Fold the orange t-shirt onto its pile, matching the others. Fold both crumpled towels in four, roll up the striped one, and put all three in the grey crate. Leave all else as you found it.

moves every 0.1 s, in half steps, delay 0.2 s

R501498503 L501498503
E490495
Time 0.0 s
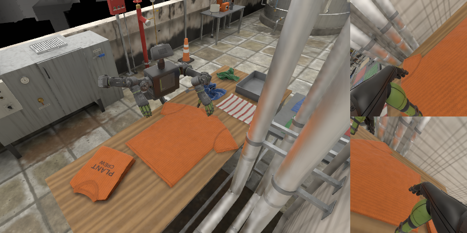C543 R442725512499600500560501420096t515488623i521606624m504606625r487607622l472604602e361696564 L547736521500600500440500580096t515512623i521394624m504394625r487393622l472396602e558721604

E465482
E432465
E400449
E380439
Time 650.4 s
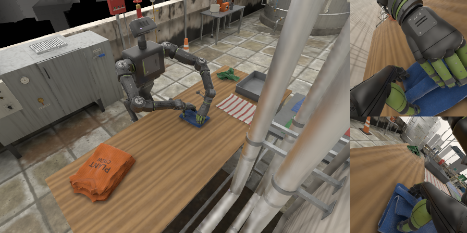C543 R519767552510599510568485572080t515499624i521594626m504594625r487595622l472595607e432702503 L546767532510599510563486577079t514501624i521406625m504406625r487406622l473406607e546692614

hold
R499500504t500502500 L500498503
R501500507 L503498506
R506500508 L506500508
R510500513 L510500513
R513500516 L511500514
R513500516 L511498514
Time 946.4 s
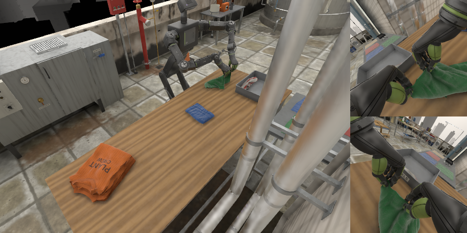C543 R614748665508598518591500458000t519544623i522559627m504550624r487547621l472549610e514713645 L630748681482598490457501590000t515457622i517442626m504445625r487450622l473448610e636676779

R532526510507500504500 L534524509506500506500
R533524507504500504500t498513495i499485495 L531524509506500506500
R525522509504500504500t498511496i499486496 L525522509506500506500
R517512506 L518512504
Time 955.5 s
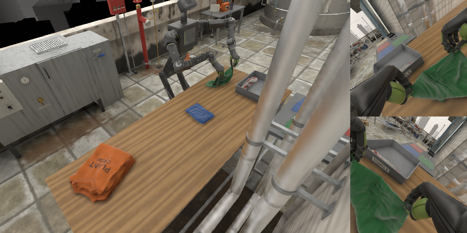C543 R595737649510599505580495440000t517545621i520559626m504557624r488553622l473555609e499708636 L632735686491599487447506585000t515457622i517442626m504445625r487450622l473448610e636668787

R470454507494498494500 L476460510497496494500
R472454508496500496500 L475460511497496494500
R472452508497500497500 L475460511496496496500
R472454508497500497500 L476458513496496496500
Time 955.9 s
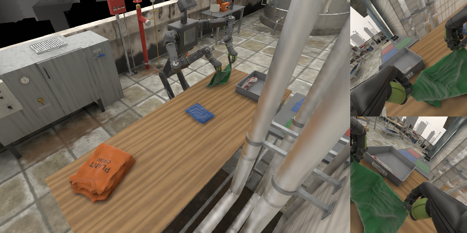C543 R589727651515599502580489441000t517545621i520559626m504557624r488553622l473555609e495704633 L627726688496599484445511583000t515457622i517442626m504445625r487450622l473448610e636665789

R470454510496500496500 L475456514499498496500
R470452510496500496500 L473456515499498496500
R470454510497500497500 L473456515497498494500
R470454513497500497500 L473456515497498494500
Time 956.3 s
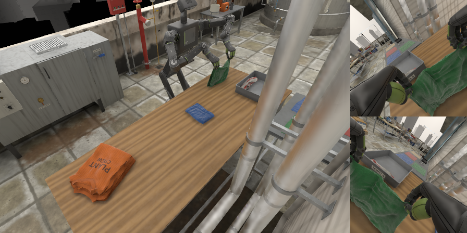C543 R583718652518598499580485441000t517545621i520559626m504557624r488553622l473555609e492701631 L622717691499598482443515581000t515457622i517442626m504445625r487450622l473448610e636662791

R470454513496500496500 L473456515497496494500
R476464510 L477464514
R484474507499500499500 L484474510499498499500
R491486506 L491484506
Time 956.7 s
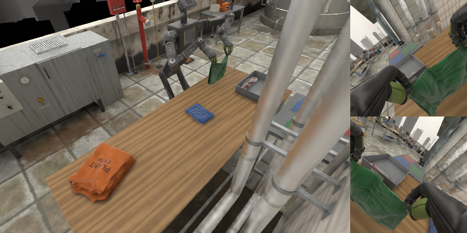C543 R577708655521598496579481442000t517545621i520559626m504557624r488553622l473555609e491697630 L617708694504598479442519579000t515457622i517442626m504445625r487450622l473448610e635659792

R496494501 L497494503
hold
hold
R499498501
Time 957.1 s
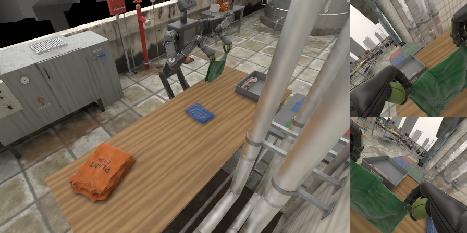C543 R576706655521598496579480442000t517545621i520559626m504557624r488553622l473555609e491696630 L615706695504598479442520579000t515457622i517442626m504445625r487450622l473448610e635658793

hold
hold
hold
hold
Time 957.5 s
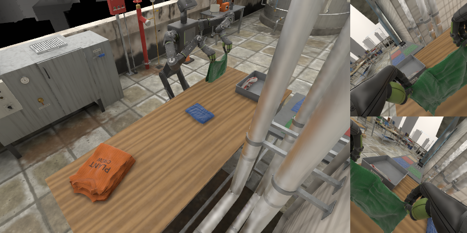C543 R576706655521598496579481442000t517545621i520559626m504557624r488553622l473555609e491696630 L615706695504598479442519579000t515457622i517442626m504445625r487450622l473448610e635658793

hold
hold
hold
hold
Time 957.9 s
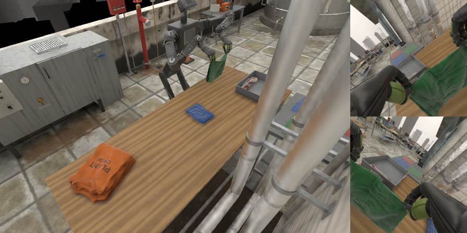C543 R576706655521598496579481442000t517545621i520559626m504557624r488553622l473555609e491696630 L615706695504598479442519579000t515457622i517442626m504445625r487450622l473448610e635658793

hold
hold
hold
hold
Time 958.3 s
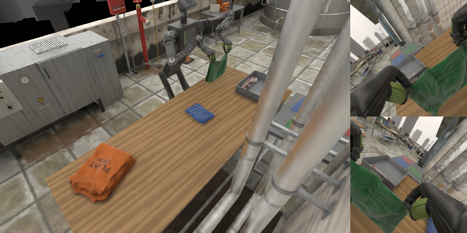C543 R576706655521598496579481442000t517545621i520559626m504557624r488553622l473555609e491696630 L615706695504598479442519579000t515457622i517442626m504445625r487450622l473448610e635658793

R490502504 L493500507e499494501
R482506510 L486506514
R473512515 L480512520
R469516517 L477518525
